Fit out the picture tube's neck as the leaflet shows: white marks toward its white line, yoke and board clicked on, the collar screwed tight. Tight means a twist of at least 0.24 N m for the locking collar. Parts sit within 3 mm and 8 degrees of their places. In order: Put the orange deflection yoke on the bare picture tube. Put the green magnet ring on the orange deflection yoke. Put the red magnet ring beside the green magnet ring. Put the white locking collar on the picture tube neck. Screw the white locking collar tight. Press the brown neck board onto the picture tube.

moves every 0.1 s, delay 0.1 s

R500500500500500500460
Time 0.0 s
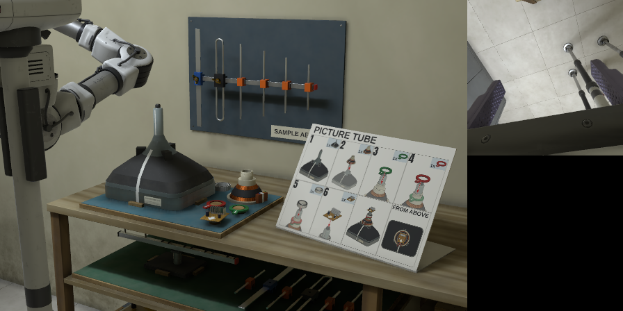C514 R354563685499600500580500440110e432546670

R508503502500498500460e510497493
R522507505500495500460e524492482
R537512508500491500500e538490470
R547516510500487500460e543489462
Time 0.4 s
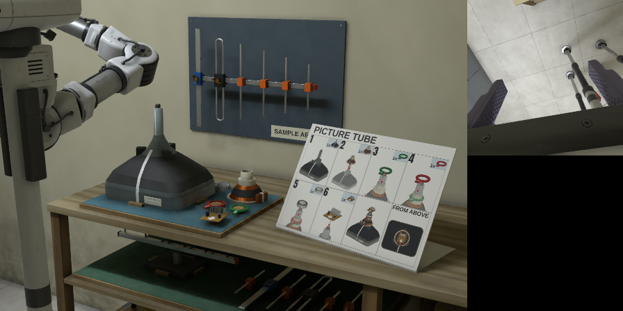C514 R359564687499600500583500444097e436545667

R551517511500485500500e542488457
R553517511500484500500e537487455
R553518512500483500500e532491457
R553518512500482500500e528501463
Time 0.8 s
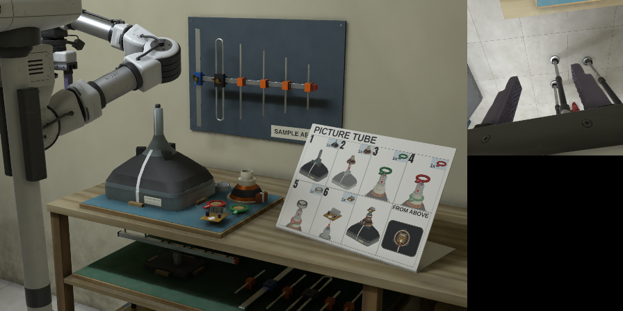C514 R380572691499600500593500463065e453540650

R553518512500481500500e524504466
R552518511500481500500e521511472
R551517511500481499500e517508474
R549517511500481499500e514507476
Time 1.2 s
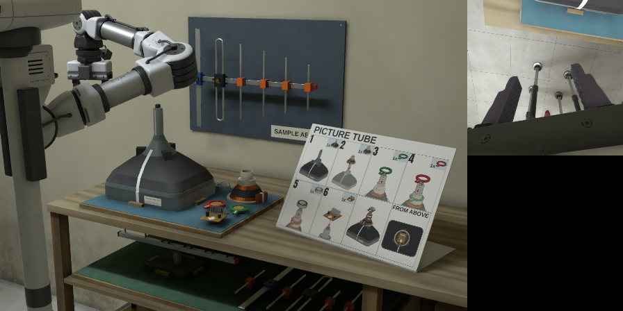C514 R402579696499600500599501488065e463542635

R549516511500480499500e513511479
R548516510500480500500e511508480
R547517510500481500500e508503482
R547516510500481499500e507506485
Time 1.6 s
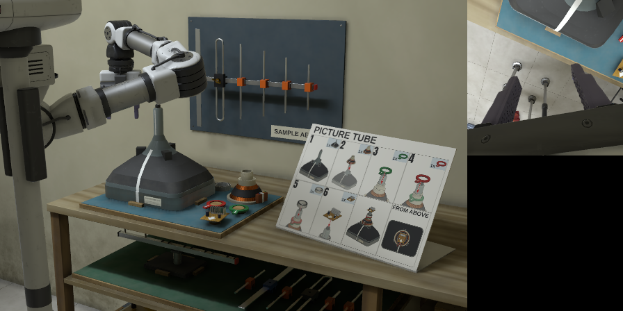C514 R422586700499600500599501516065e469546626

R546515511500480500500e507513490
R547516511500480500500
R547517511500481500500
R547517510500481499500
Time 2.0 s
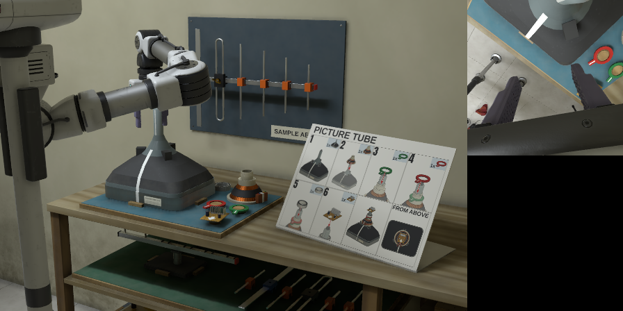C514 R441592704499600500591501542065e472550621

R548516510500480499500
R548517511500480499500e502510498
R549517511500481500500e501510500
R550517511500481500500e500510503
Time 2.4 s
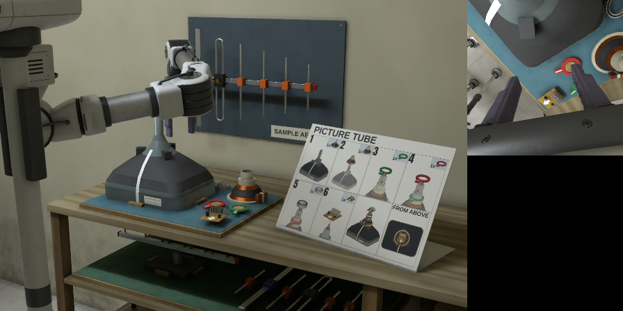C514 R461599708500600499576501565065e473556620

R551518512500481500500e498509507
R552519512500481499500e497507512
R552519512501482499500
R551520512501482500500
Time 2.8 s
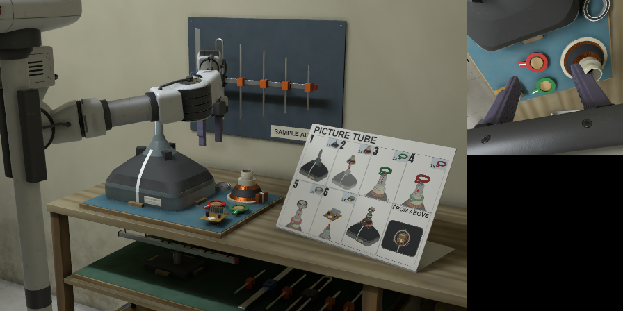C514 R483607712499600499556501583065e472560624

R550522512500484500500
R548524512500485499500
R539524510500487499500
R528523507500490499500
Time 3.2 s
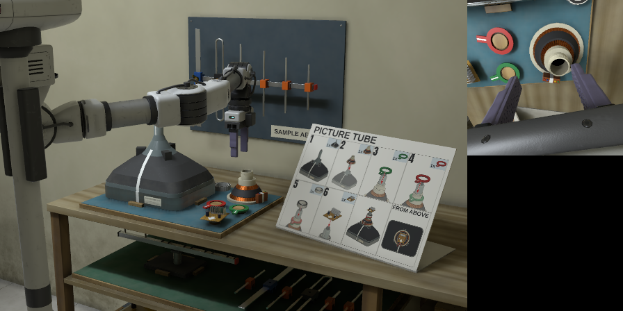C514 R503616717499600500536501593065e469565633

R515517505501494499500
hold
R501501501
hold
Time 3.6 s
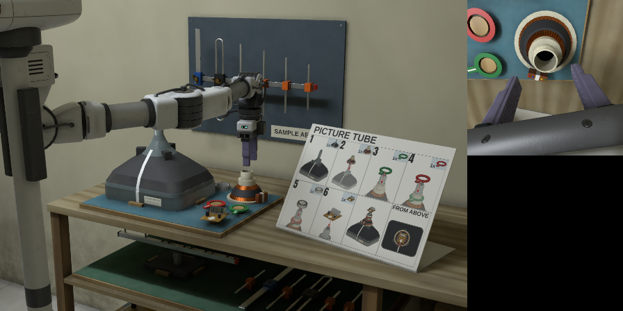C514 R509622718500600500529500596065e466568638

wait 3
R500500501
R500500502
hold
hold
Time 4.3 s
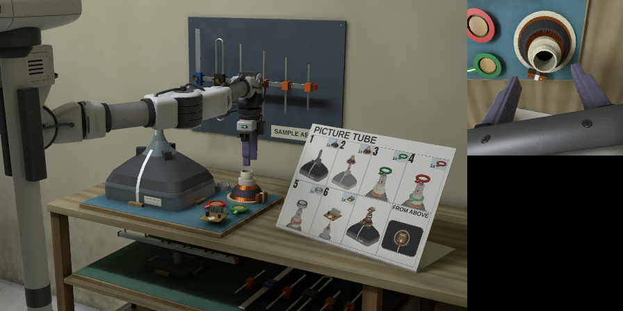C514 R509622718500600500529500596065e466568639

hold
R495509501500499500500
R492518503500498500500
R493524503500498500500e499509501
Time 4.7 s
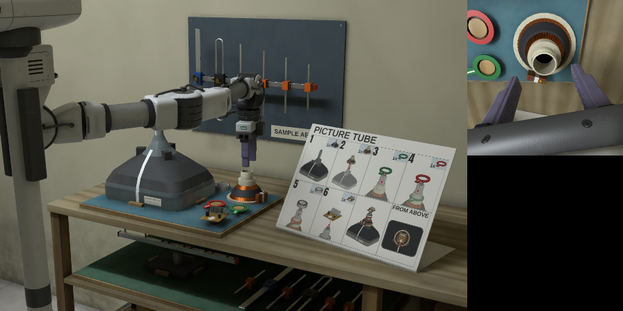C514 R507624719500600500529500596065e466569639

R498522502500499500500e499508501
R499519500e500507500
R500516499
R501506500
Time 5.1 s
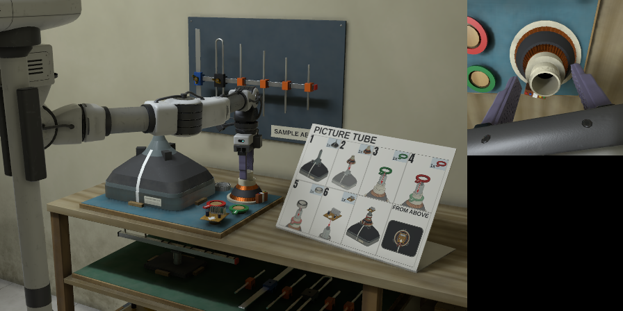C514 R506633719500600500527500596065e466573639

hold
hold
R500501500500500500460
R500501500500500500460
R500500500500500500460
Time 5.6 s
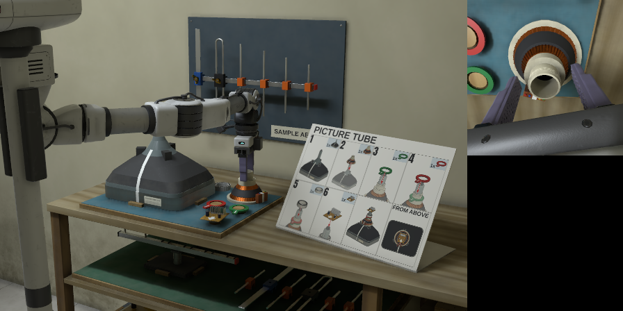C514 R507634719500600500527500596065e466573639

hold
hold
R500500500500500500470
hold
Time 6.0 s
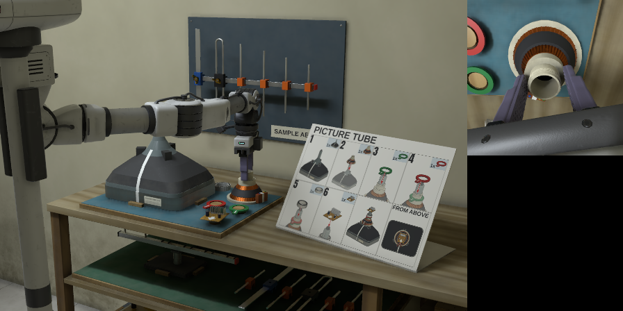C514 R507634719500600500527500596039e466574639

hold
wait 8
R498485500500503500500
R495468500500507500500
R489452501500514500500
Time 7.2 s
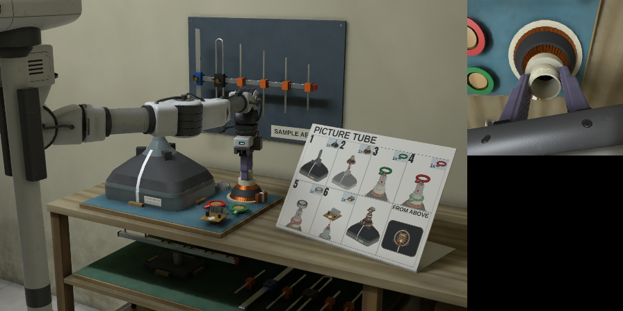C514 R506633719500600500529500596036e466573638

R482446502500520500500e502473497
R476445504500525500500e500471496
R474446504500527500500e499473499
R472448504500529500500e497475499
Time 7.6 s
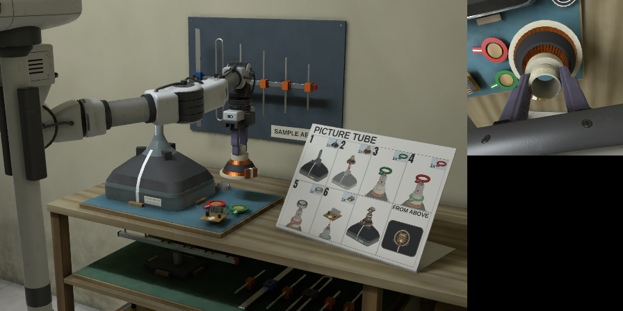C514 R500612720500600500552500585036e467563636

R470447504500530499500e496473501
R469449504500531499500e493473502
R469448504500531500500e491472504
R469449504501530500500
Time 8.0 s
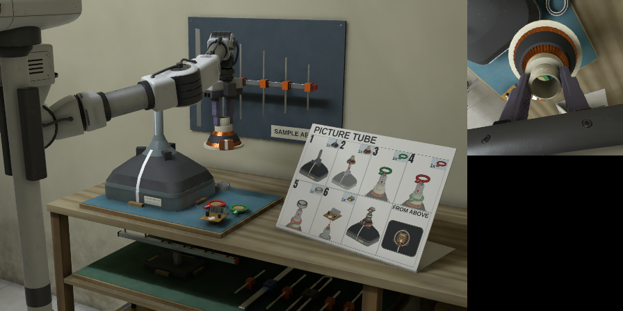C514 R488591722500600500583500556036e466552637

R469449504501528500500
R469450504500526500500
R470452504500524500500e484474510
R475459504500519500500e484476508
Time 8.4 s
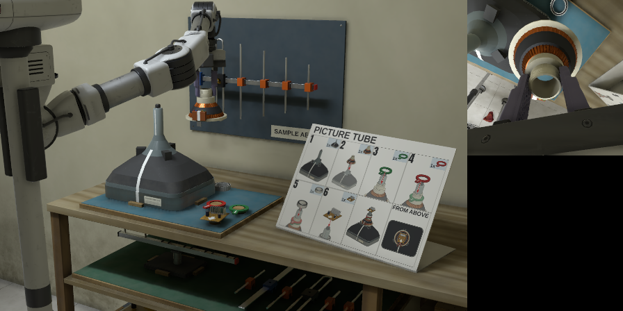C514 R475571723500600500598500519036e461542639

R482469502500513500500
R491483501500506500500
R497494501
hold
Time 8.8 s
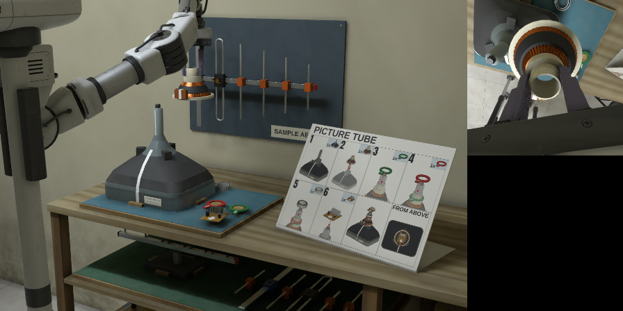C514 R467558725500600500600500499036e456535642

R500499500500500500500
R497499500
R485500501
R472501502
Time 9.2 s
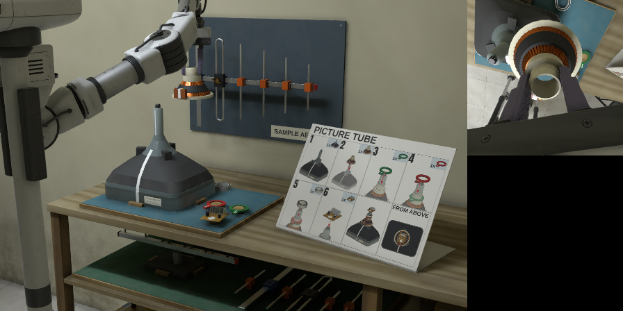C514 R466558725500600500600500499036e456535643

R461503503
R456506504e498500503
R457512504e499502502
R461517503e500506503
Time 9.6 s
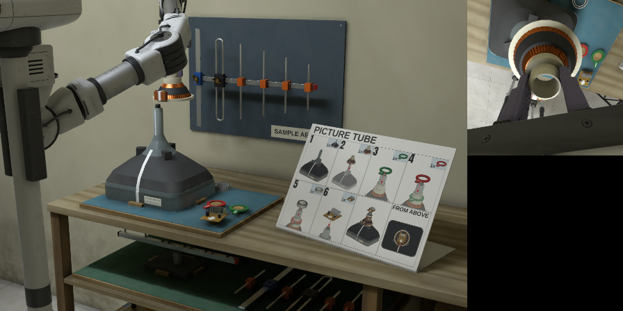C514 R450560727500600500600500499036e456535643

R474523502e504512501
R487527501e506513499
R497529500
R499529499
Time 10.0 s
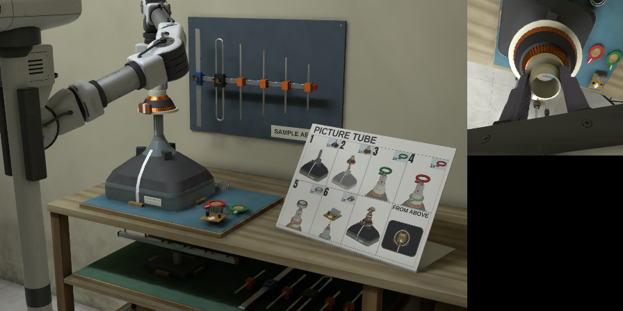C514 R441570727500600500600500499036e457539644

R500529500
R500529499
R500529500e506513496
R500528499e506512495
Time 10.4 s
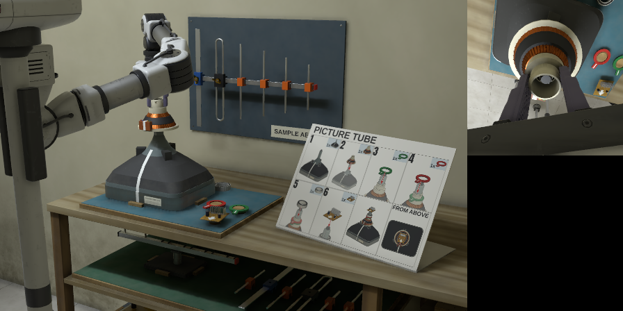C514 R441583727500600500600500499036e461546643

R499522500e504510497
R499516500e503509498
R499512499e502506499
R500511499
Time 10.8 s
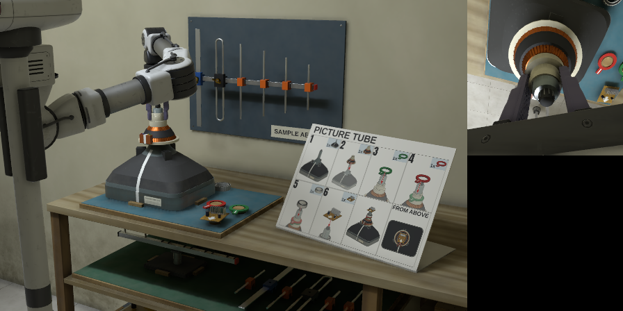C514 R441592728500600500600500499036e462550642

R499510499
R499510499
R499510499
R499510499500499500500
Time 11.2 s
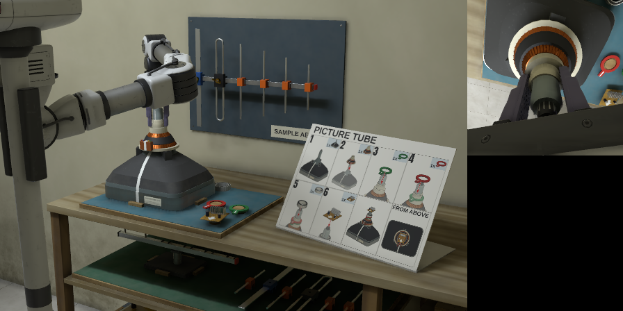C514 R441596727500600500600500499036e463553641

R499515499
R499518500
R499519499
hold
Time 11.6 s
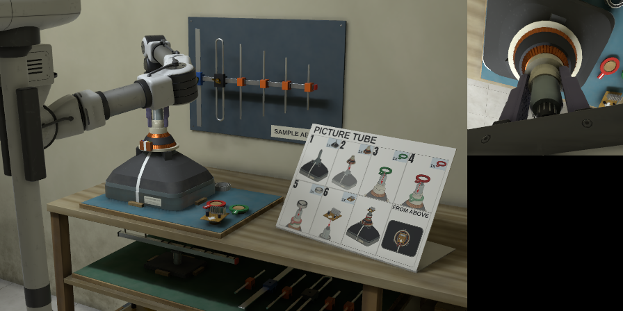C514 R441597728500600501600500500037e463554641

hold
R499512499
R499507499
R499502499
R499498499e499494499
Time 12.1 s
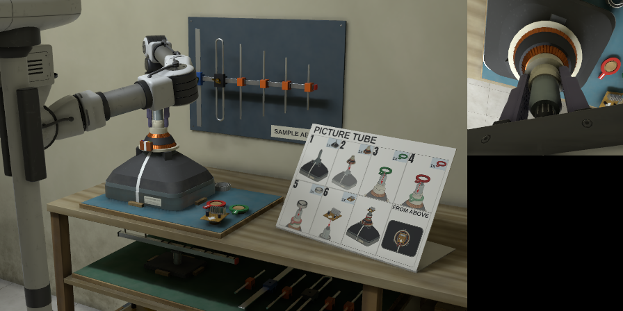C514 R441597728499600501600501500036e463554641

R499497499
hold
hold
R500498500500500500500
hold
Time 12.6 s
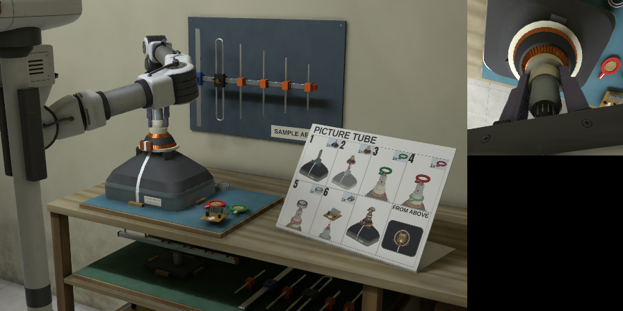C514 R441597728499600501600501500036e463553641

hold
hold
R500499500
hold
hold
hold
R500500500500500500530
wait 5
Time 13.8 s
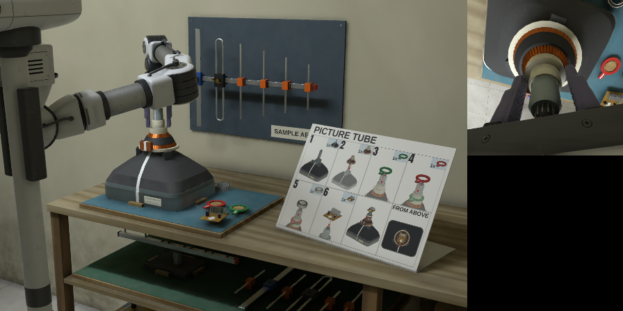C514 R441597728499600501600501500058e463553641

hold
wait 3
R500484499499501499500
R500467499
R502452498e493475501
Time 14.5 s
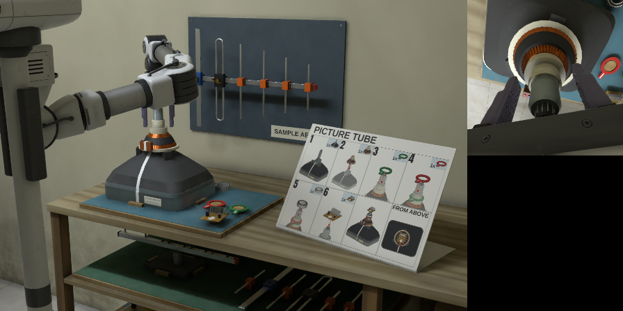C514 R441595727500600500600500500066e463552641

R507450495e494474498
R517454489e498477491
R528465483e504484484
R539479476e511492476
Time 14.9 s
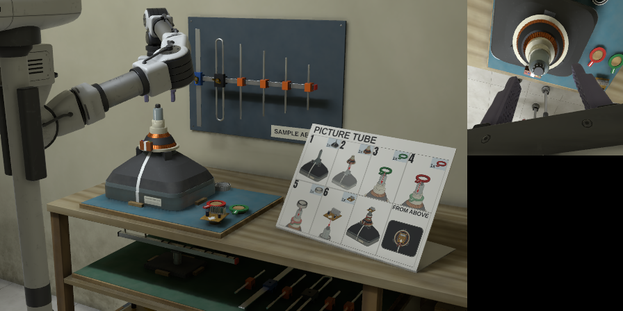C514 R444576725500600500600500500066e461543640

R545493472e516500471
R546508471e518507468
R544519472e516504467
R540530474e514504467
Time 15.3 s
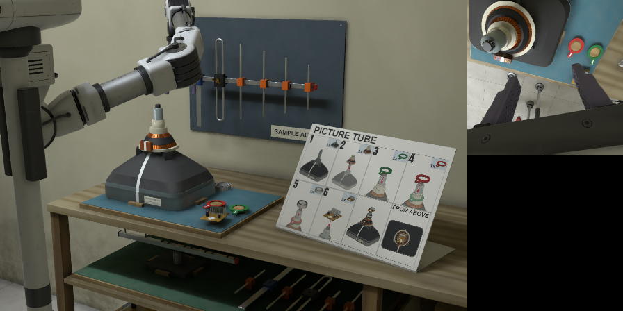C514 R461571714500600501600500500066e467542629

R537536477e513509470
R533543479e513518475
R530546481499499500500e512524478
R527547483e510525481
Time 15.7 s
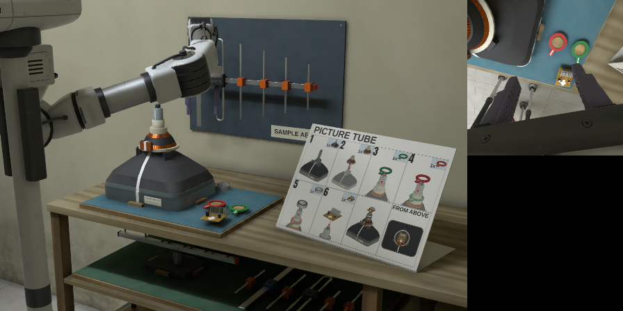C514 R476585704500600500600500499066e472546616

R525548484e508524482
R524549485e507525483
R523550485e506525483
R522550486
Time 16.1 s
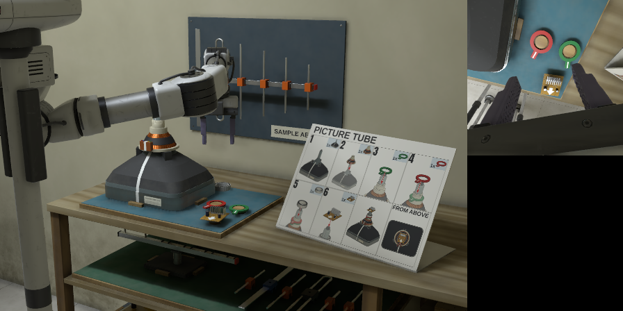C514 R487605697500600499600500500066e476556609

R522551486
R521550487500499500500
R519549488
R514541491
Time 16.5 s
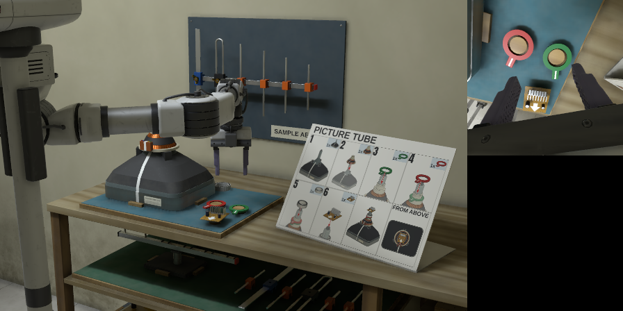C514 R496626692500600500600500500066e477568604

R508531494
R504517497
hold
R500500500
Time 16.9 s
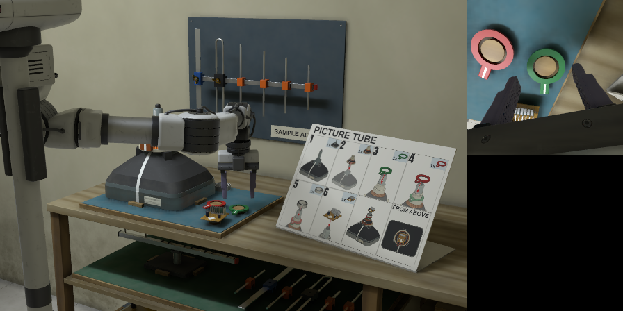C514 R500640689500600500600500501066e477575602

R500500500
R500502500
R500510499500497500500
R500519499500494500500
R500522499500495500500
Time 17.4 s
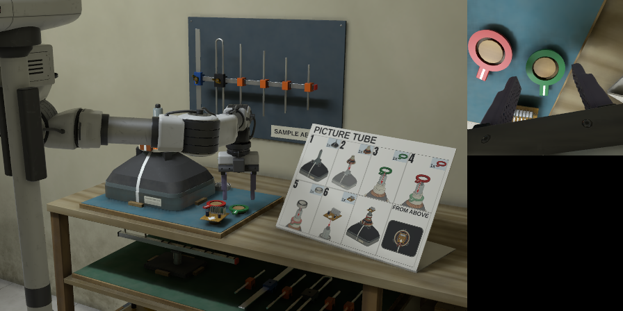C514 R500641689500600500600500502066e477576602

R500518499
R500510500
hold
hold
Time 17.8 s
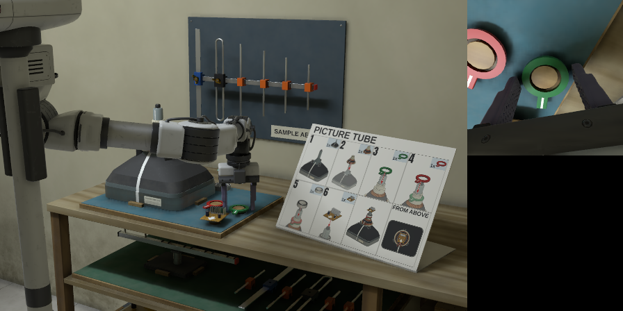C514 R501649688500600500600500507066e477580602

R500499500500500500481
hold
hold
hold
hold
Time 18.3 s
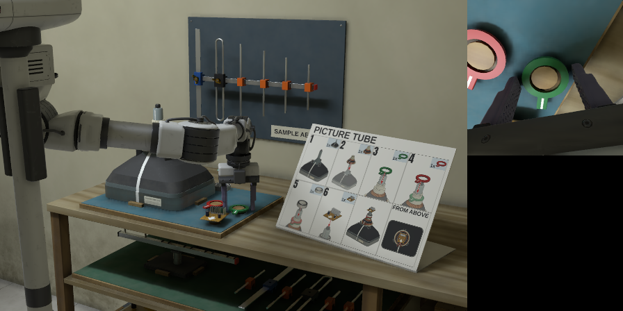C514 R501648688500600500600500507065e477580602

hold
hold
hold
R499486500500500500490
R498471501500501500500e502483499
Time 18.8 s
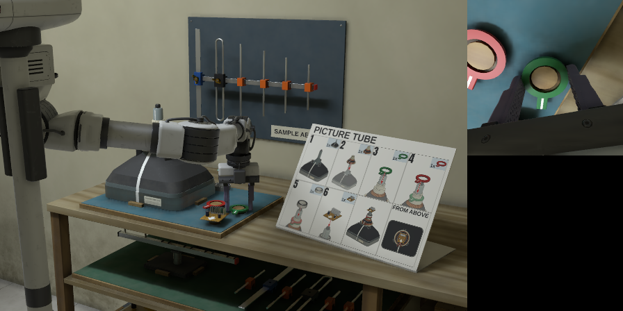C514 R500648688500600500600500507054e477580602

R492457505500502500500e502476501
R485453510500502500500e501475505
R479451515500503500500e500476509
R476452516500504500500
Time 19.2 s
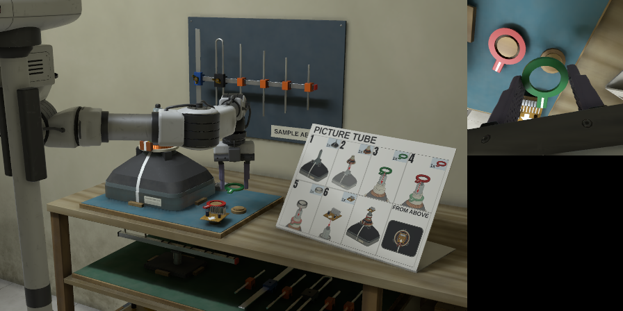C514 R496631691501600500600499504055e477572603

R473454517500504500500
R472455518500504500500e496476516
R472456519500504500500e495474518
R471456519500504501500
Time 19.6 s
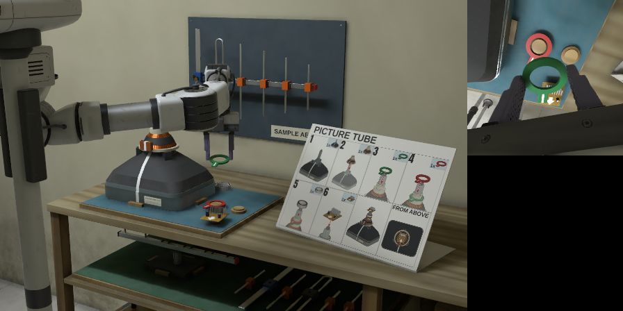C514 R485612698501600500600499498054e476563608

R470456519500504501500
R470459519500504500500
R470459520500504500500e489475524
R469459521500504500500
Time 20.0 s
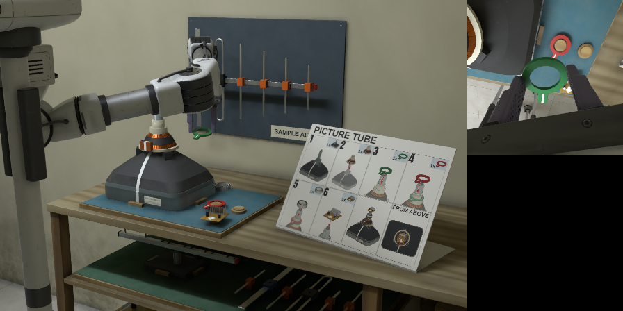C514 R473594706500600500600500493054e474554617

R468459521500504500500
R466462522500504500500
R464467523500504500500e482480528
R462472524500504500500e480482529
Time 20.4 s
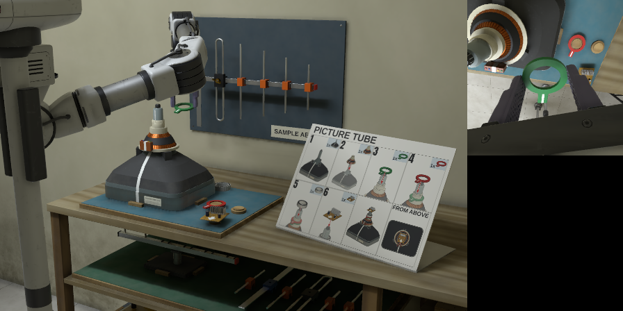C514 R459578715500600500599500487054e468544628

R462484525500503500500e481489528
R463498524500502500500e483497526
R472510518501502500500
R482515511
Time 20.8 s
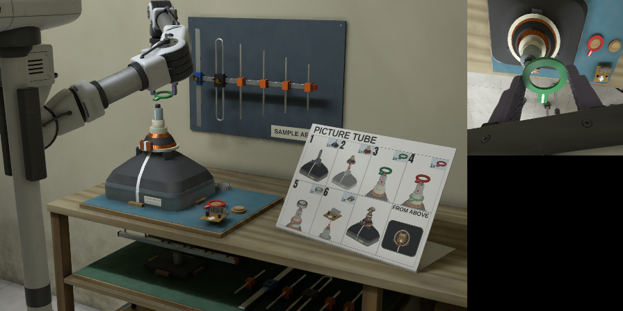C514 R444573725500600499599500483054e460539639

R493511505500501500500
R498505502
hold
hold
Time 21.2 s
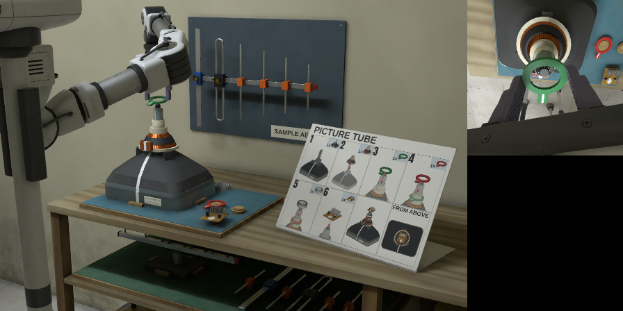C514 R441577727500600500598500482054e459541642

R500504500496501501500
R500510501491502502500
R499515501487502503500
R499517499487502502500e486501520
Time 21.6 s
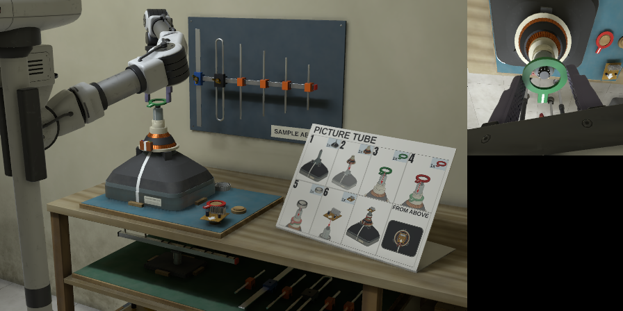C514 R441579728498600492598500480054e457542645

R499521499491501501500e491498510
R500524499e499502502
R500522499e504507498
R501517500
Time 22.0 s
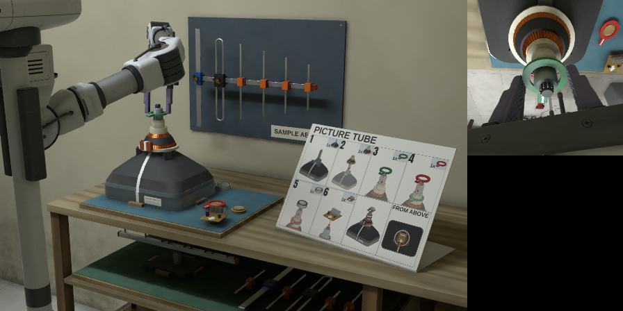C514 R441588727496598481598500479054e454543650

R500513500
R500512500
R500512500
R500512500
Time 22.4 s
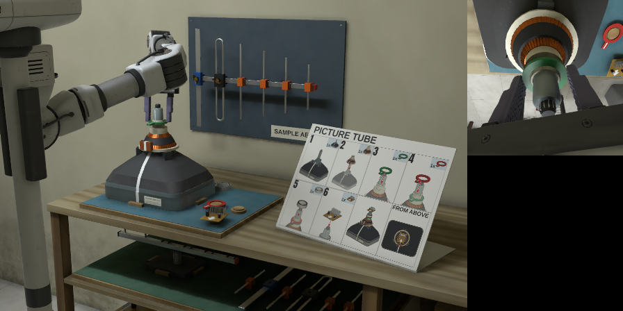C514 R441594727496598481598500479054e455546650

R500508500
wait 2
R500500500500500500508
hold
R500500500500500500513
hold
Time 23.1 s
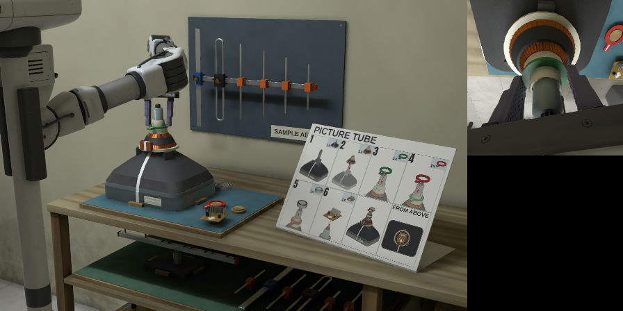C514 R441596727496598481598500479054e456548650

hold
hold
hold
hold
R500485503
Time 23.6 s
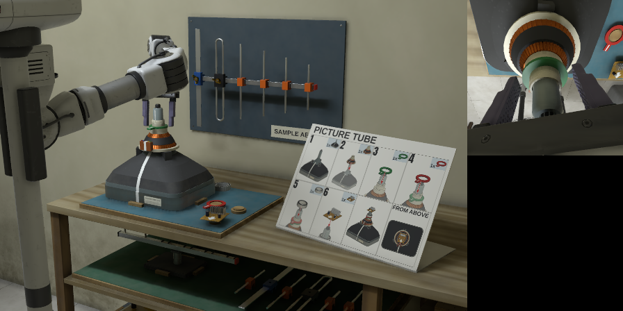C514 R441596727496598481598500479067e456548650

R501469505500501500500e490483506
R504455506501504499500
R509451504501508498500
R518456496501512498500
